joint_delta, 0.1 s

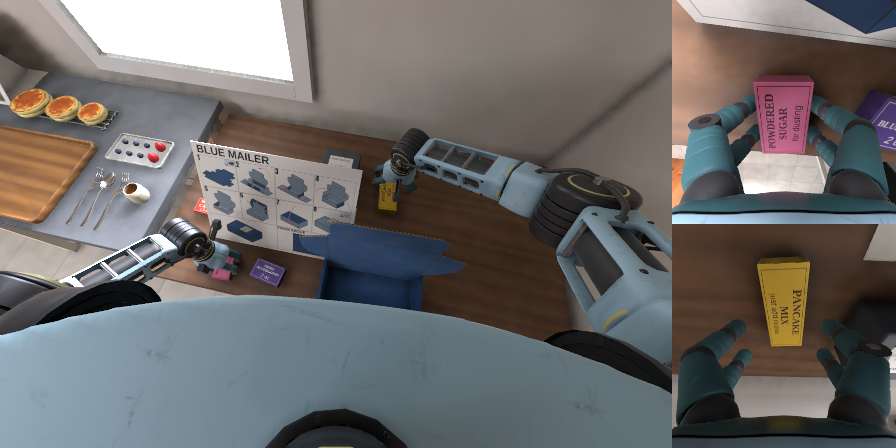R joints 62 22 -93 68 -124 60 150, 555 -120 866, 24 -2 -97, 6 100 0, 76, tips 19 -46 131, 19 46 131, -19 46 131, -19 -46 131. L joints -25 56 -18 109 -140 64 -61, 268 348 798, 0 0 -100, -1 -100 0, 44, tips 19 30 131, 19 -31 131, -19 -31 131, -19 30 131. Torso joints 842. Base. Head 6 66. Camera 112 7 1519, 40 4 -91, 11 -99 0

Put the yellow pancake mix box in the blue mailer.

R493495500485503486488501t500500500i500500500m500500500r500500500 L497504505509507510496486t500487497i500521495m500520495r500480495 B500500500
